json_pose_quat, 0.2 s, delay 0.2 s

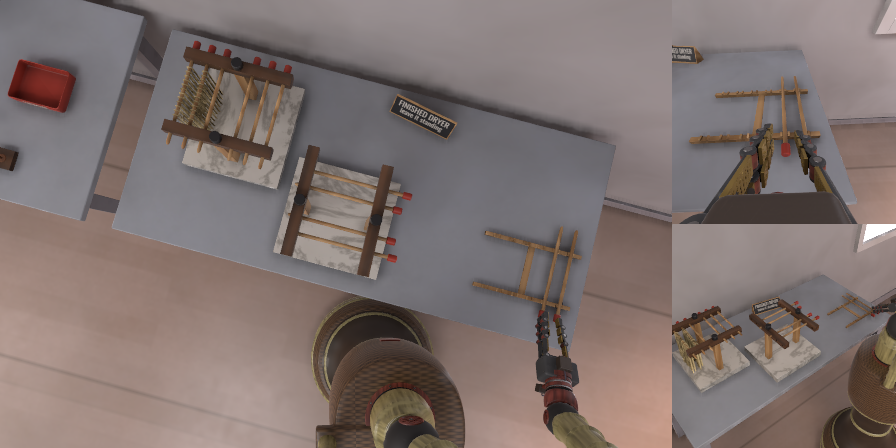R 254 -452 89, 75 -23 -62, -28 -96 1, 34. Base. Camera 447 162 1412, 7 0 -100, -1 -100 0
{"arm": {"position": [0.254, -0.452, 0.089], "rotation": [0.065, 0.890, -0.127, 0.433], "gripper": 0.034}, "base": [0.000, 0.000, 0.000]}

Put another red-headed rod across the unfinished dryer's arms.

{"arm": {"position": [0.262, -0.457, 0.060], "rotation": [0.063, 0.891, -0.123, 0.433]}}
